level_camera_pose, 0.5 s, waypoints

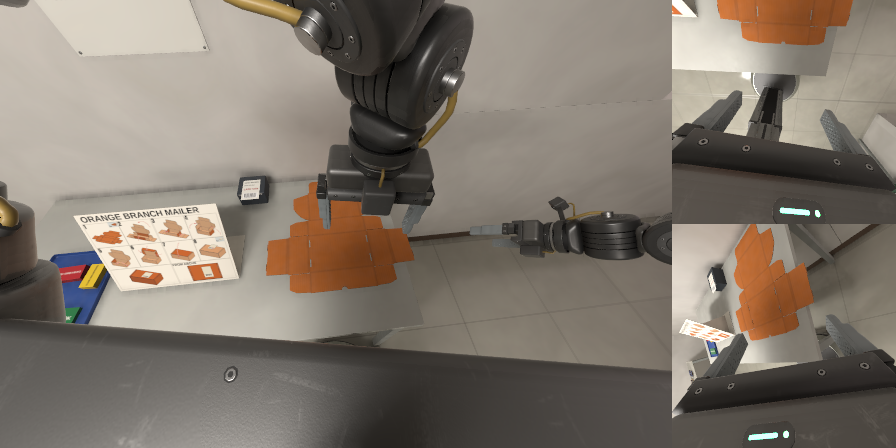R 400 512 302, -53 73 43, 82 57 3, 110. L 47 280 192, 0 100 0, 100 0 -7, 110. Base. Head 4 56. Camera 1615, 0 83 56, 100 0 0
R600628325447573543582557503110 L512570298500600500600500493110 B500500500 E500500

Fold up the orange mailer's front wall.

R556650324433573517574562528110 E499500
